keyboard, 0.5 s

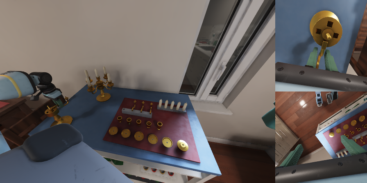R 251 110 53, 0 100 0, -86 0 50, 110. L -534 451 453, 2 100 -1, -93 2 37, 22. Base. Head 30 36. Camera 590, 0 59 80, 100 0 0

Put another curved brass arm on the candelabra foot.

L> d12 r63 w1 z7
